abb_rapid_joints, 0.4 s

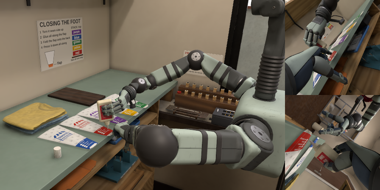R joints 117 10 32 74 -44 -19 -132, 606 88 898, 70 64 -31, -67 74 2, 23, tips 13 18 105, 18 54 106, 3 54 106, -11 53 102. L joints 119 55 47 128 3 33 -73, 521 112 806, 43 -25 -86, -74 45 -50, 60, tips 12 10 103, 13 -89 104, 5 -37 63, -9 -34 55. Torso joints 533. Base. Camera 77 902 1331, 39 -85 -35, -90 -43 4
T_ROB_R: MoveAbsJ [116.6,10.4,32.0,74.2,-44.1,-19.5,-132.1], vmax, fine, tool0;
T_ROB_R: g_MoveTo 23.3;
T_ROB_R: Set_thumb [12.5,17.9,104.8];
T_ROB_R: Set_index [17.9,53.9,105.6];
T_ROB_R: Set_middle [3.4,53.6,105.6];
T_ROB_R: Set_ring [-11.1,53.3,102.2];
T_ROB_L: MoveAbsJ [118.5,54.8,46.8,127.9,3.5,32.7,-73.1], vmax, fine, tool0;
T_ROB_L: g_MoveTo 60.5;
T_ROB_L: Set_thumb [12.3,10.4,103.3];
T_ROB_L: Set_index [13.0,-88.7,103.9];
T_ROB_L: Set_middle [4.8,-36.7,62.9];
T_ROB_L: Set_ring [-8.7,-33.8,55.4];
Set_torso [533.4];
Set_base [0.0,0.0,0.0];

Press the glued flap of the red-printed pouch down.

T_ROB_R: MoveAbsJ [116.4,10.6,31.4,75.4,-44.8,-18.2,-133.6], vmax, fine, tool0;
T_ROB_R: g_MoveTo 8.1;
T_ROB_R: Set_thumb [12.6,32.8,101.2];
T_ROB_R: Set_index [17.3,45.4,103.6];
T_ROB_R: Set_middle [3.0,49.4,104.5];
T_ROB_R: Set_ring [-10.7,51.9,102.2];
T_ROB_L: MoveAbsJ [116.8,54.4,46.4,127.3,1.3,33.2,-74.9], vmax, fine, tool0;
T_ROB_L: g_MoveTo 60.0;
T_ROB_L: Set_thumb [12.7,9.8,103.5];
T_ROB_L: Set_index [13.0,-88.1,103.7];
T_ROB_L: Set_middle [4.8,-36.7,62.8];
T_ROB_L: Set_ring [-8.7,-33.5,55.7];
Set_base [0.0,0.1,0.0];
